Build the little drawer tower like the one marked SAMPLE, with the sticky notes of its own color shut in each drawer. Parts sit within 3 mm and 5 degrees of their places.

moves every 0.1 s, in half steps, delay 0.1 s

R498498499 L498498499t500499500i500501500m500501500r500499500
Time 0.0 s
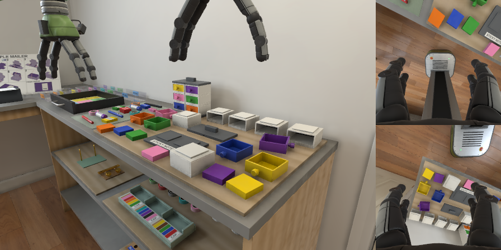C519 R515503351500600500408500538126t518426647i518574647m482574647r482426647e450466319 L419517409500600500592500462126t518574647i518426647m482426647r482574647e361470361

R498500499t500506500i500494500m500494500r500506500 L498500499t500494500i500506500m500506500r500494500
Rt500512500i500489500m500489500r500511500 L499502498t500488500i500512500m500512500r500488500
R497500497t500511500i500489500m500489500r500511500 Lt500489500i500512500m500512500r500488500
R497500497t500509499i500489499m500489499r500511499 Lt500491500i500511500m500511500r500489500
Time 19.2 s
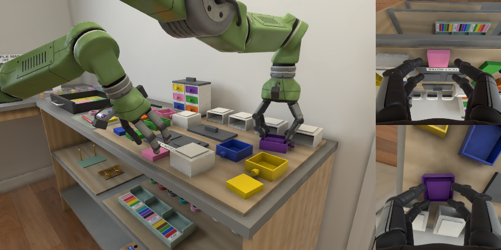C519 R562557397500600500412500548052t518466647i518534647m482527646r482473646e505485346 L478556385533589531431500573062t518539647i518461647m482461647r482539647e383515376

Rt500498500i500501500m500507501r500493501
Rt500500499
Rm500502500
hold
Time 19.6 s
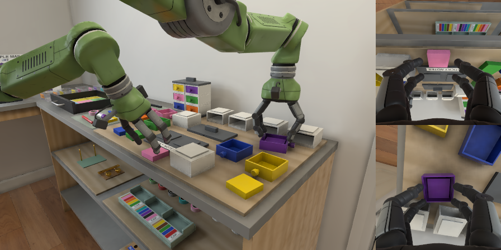C519 R562557397500600500412500548057t518463646i518537647m482536647r482464647e505485346 L478556385533589531431500573062t518539647i518461647m482461647r482539647e383515376

Rm500501500r500499500
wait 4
R496498499
hold
hold
hold
R498488499 L498510499
R499478498500502500500t500497500i500503500m500503500r500497500 L500522500498500499500t500497500i500503500m500503500r500497500
R504474493500506500500t500492500i500508500m500509500r500491500 L498526499t500495500i500505500m500505500r500495500
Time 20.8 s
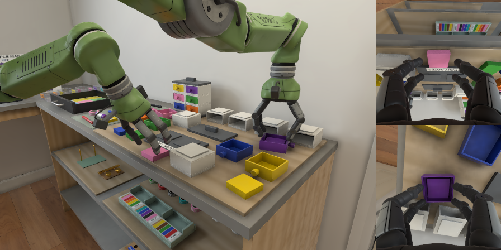C519 R562556397500600500412500548057t518463646i518537647m482536647r482464647e505485346 L478557385533589531431500573062t518539647i518461647m482461647r482539647e383516376

R510476486500512500500t500488500i500512500m500512500r500488500 L498522499t500495500
R518476482500520500500m500510500r500490500 L498512499t500495500i500505500m500505500r500495500
R521480477500524500500 Lt500495500i500505500m500505500r500495500
R521482479500522500500 Lt500497500i500503500m500503500r500497500
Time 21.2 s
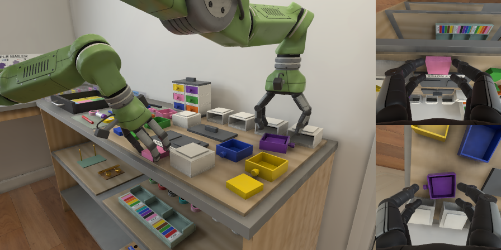C519 R565551394500600500418500558080t518452646i518548647m482547647r482453647e507483344 L478562385533589531431500573050t518533647i518467647m482467647r482533647e382516376

R517484480500520500500 Lt500495499i500508499m500507499r500493499
R510486486501514498500
R504492493501508498500 L498496499t500493499i500509499m500507499r500493499
R501496496 L498484499i500509498
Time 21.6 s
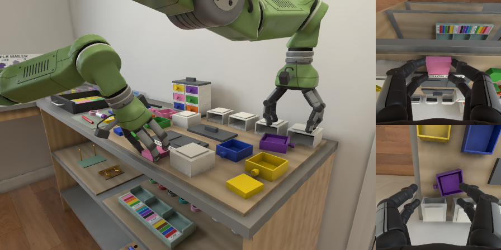C519 R569548391500600500426500567081t518451646i518549647m482548647r482451647e508482343 L478562385533589531431500573047t518531647i518468647m482472646r482528646e382516376

L499470504
L499458525499502504500t500495499i500507499m500499500r500501500
L498454548496502507500t500496499i500505499m500497500r500503500
L498460575493504508500
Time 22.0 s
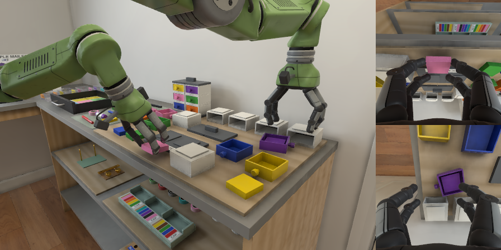C519 R569548390500600500427500568081t518451646i518549647m482549647r482451647e508482343 L478554389532590529432500573047t518531647i518468647m482475646r482524646e384515375

L500470598491506510500t500497499i500504499m500497500r500503500
L499476608490506512500
L498476610490508512500i500505499m500499500r500501500
L501480609492508514500t500494499i500509499m500503500r500497500
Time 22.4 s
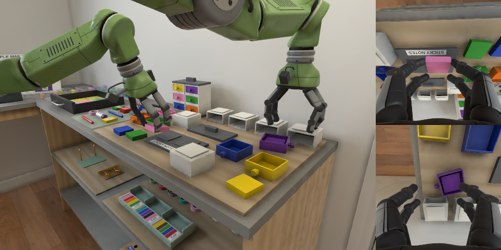C519 R569548390500600500427500568081t518451646i518549647m482549647r482451647e508482343 L478549406527594522435501576048t518531647i518468647m482472646r482528646e390514375

L501484609492506514500m500504500r500496500
L499488608492506512500
L498488610492508512500i500508498
L500488611492508514500t500495499i500507498m500499500r500501500
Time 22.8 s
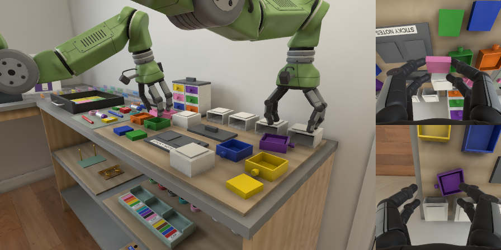C519 R569548390500600500427500568081t518451646i518549647m482549647r482451647e508482343 L478546433518598512440501580047t518531647i518468647m482476646r482524646e408509388

L501490609493508515500t500496499i500506499m500497500r500503500
L501496609494508513500t500497499i500505499
L499502606494506513500i500504499m500497500r500503500
L498506598494506513500t500496499i500506499m500499500r500501500
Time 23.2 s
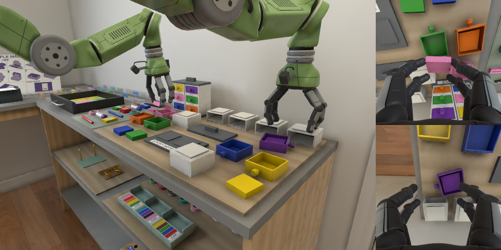C519 R569548391501600500427500568081t518451646i518549647m482549647r482451647e508482343 L478544455509599505444501583048t518531647i518468647m482474646r482526646e418502401

L498508583495506511500t500494499i500508499m500503500r500497500
L500506556498504508500i500509498
L500502534501502504500
L500500513
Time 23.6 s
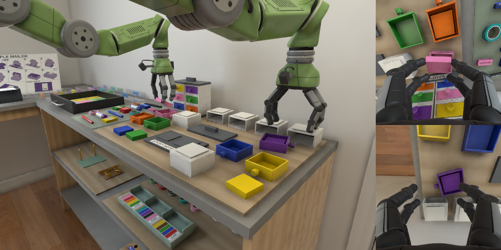C519 R569548391501600500427500568081t518451646i518549647m482549647r482451647e508482342 L478546473501600499448501585047t518531647i518468647m482475646r482525646e426493416

Lt500495499i500507499m500499500r500501500
Lt500496499i500505499m500498500r500502500
Lm500497500r500503500
Li500504499m500497500r500503500
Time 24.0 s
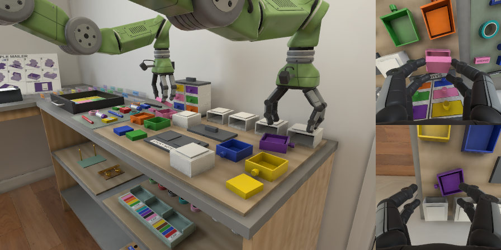C519 R569548390500600500427500568081t518451646i518549647m482549647r482451647e508482342 L478546475500600500448500585047t518531647i518468647m482475646r482525646e427492417

Lt500495499i500507499m500501500r500499500
Lt500494500i500509499m500503500r500497500
Lt500494499
hold
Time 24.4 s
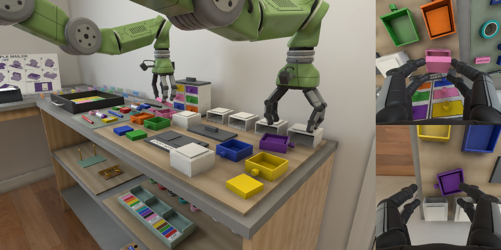C519 R569548391500600500427500568081t518451646i518549647m482549647r482451647e508482343 L478546475500600500448500585047t518531647i518468647m482475646r482525646e427492417

Lt500495499i500507499m500499500r500501500
Lt500496499i500506499m500498500r500502500
L497498497t500497499i500505499m500497500r500503500
Lm500497500r500503500
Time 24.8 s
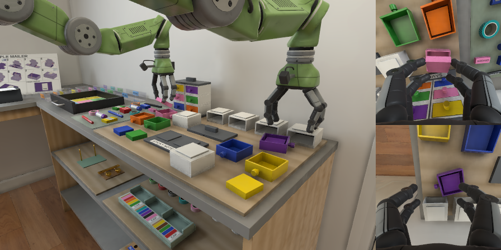C519 R569548391500600500427500568081t518451646i518549647m482549647r482451647e508482343 L478546475500600500448500585047t518531647i518468647m482474646r482526646e427492417

Li500504499
Lt500495500i500507499m500501500r500499500
Lt500494499i500509498m500503499r500497499
L502504501m500504499r500496499
